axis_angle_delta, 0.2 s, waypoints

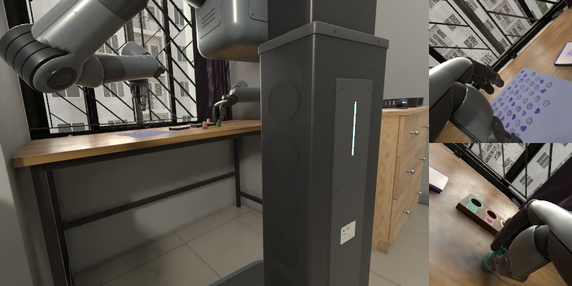R 638 -216 798, 31 5 -95, 94 14 31, 7, tips 17 33 123, 24 53 123, 6 59 124, -13 41 64. L 556 199 895, 31 -3 -95, -94 11 -31, 80, tips 17 2 123, 28 -95 125, 6 -95 124, -13 -41 67. Base. Camera -351 365 854, 86 -48 -16, -49 -87 -5

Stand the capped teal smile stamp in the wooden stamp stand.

right position: 0.0 0.0 0.2; gripper: 0.0; thumb: 0.2 2.1 -0.7; index: -0.1 -0.8 -0.4; middle: 0.0 -1.0 -0.5; ring: 0.0 0.0 -0.3
left position: 0.0 0.0 0.0; gripper: 8.1; thumb: 0.0 0.1 0.0; index: 0.0 0.0 0.0; middle: 0.0 0.0 0.0; ring: 0.0 0.0 -0.1
base: 0.0 0.0 0.0
